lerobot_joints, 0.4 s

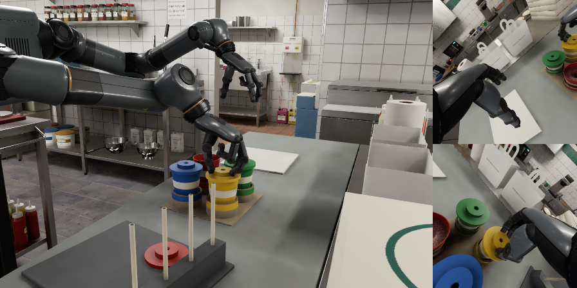R joints 75 23 -79 75 45 -59 66, 672 87 118, 1 1 -100, 97 24 1, 34, tips 17 18 123, 26 70 124, 6 67 124, -14 43 57. L joints 24 66 -6 102 65 -76 11, 608 406 243, -1 -1 -100, -98 17 1, 92, tips 17 8 123, 29 -101 125, 6 -101 125, -13 -40 66. Torso joints 760. Camera 923 -662 392, -33 91 -26, 94 34 1
{"right_j1.pos": 74.6, "right_j2.pos": 22.7, "right_j3.pos": -79.4, "right_j4.pos": 75.4, "right_j5.pos": 45.0, "right_j6.pos": -59.2, "right_j7.pos": 66.5, "right_grip.pos": 36, "right_thumb_x.pos": 16.7, "right_thumb_y.pos": 17.6, "right_thumb_z.pos": 123.5, "right_index_x.pos": 25.7, "right_index_y.pos": 70.3, "right_index_z.pos": 124.3, "right_middle_x.pos": 5.6, "right_middle_y.pos": 66.9, "right_middle_z.pos": 124.4, "right_ring_x.pos": -13.6, "right_ring_y.pos": 43.2, "right_ring_z.pos": 56.5, "left_j1.pos": 23.9, "left_j2.pos": 65.9, "left_j3.pos": -5.5, "left_j4.pos": 102.1, "left_j5.pos": 65.4, "left_j6.pos": -75.8, "left_j7.pos": 11.4, "left_grip.pos": 96, "left_thumb_x.pos": 16.8, "left_thumb_y.pos": 7.8, "left_thumb_z.pos": 123.5, "left_index_x.pos": 28.5, "left_index_y.pos": -100.7, "left_index_z.pos": 124.8, "left_middle_x.pos": 5.6, "left_middle_y.pos": -100.9, "left_middle_z.pos": 124.6, "left_ring_x.pos": -13.1, "left_ring_y.pos": -40.2, "left_ring_z.pos": 66.4, "t1.pos": 759.8}

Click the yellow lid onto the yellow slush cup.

{"right_j1.pos": 73.5, "right_j2.pos": 21.1, "right_j3.pos": -80.4, "right_j4.pos": 72.7, "right_j5.pos": 44.5, "right_j6.pos": -57.7, "right_j7.pos": 66.2, "right_grip.pos": 20, "right_thumb_x.pos": 18.2, "right_thumb_y.pos": 35.6, "right_thumb_z.pos": 120.4, "right_index_x.pos": 24.7, "right_index_y.pos": 61.3, "right_index_z.pos": 122.3, "right_middle_x.pos": 5.6, "right_middle_y.pos": 59.0, "right_middle_z.pos": 121.4, "right_ring_x.pos": -13.5, "right_ring_y.pos": 43.3, "right_ring_z.pos": 56.5, "left_j1.pos": 24.9, "left_j2.pos": 65.6, "left_j3.pos": -6.3, "left_j4.pos": 100.9, "left_j5.pos": 65.4, "left_j6.pos": -75.8, "left_j7.pos": 11.0, "left_grip.pos": 96, "left_thumb_x.pos": 16.9, "left_thumb_y.pos": 7.8, "left_thumb_z.pos": 123.7, "left_index_x.pos": 28.5, "left_index_y.pos": -100.7, "left_index_z.pos": 124.8, "left_middle_x.pos": 5.6, "left_middle_y.pos": -100.9, "left_middle_z.pos": 124.5, "left_ring_x.pos": -13.3, "left_ring_y.pos": -40.3, "left_ring_z.pos": 66.3, "t1.pos": 758.8}
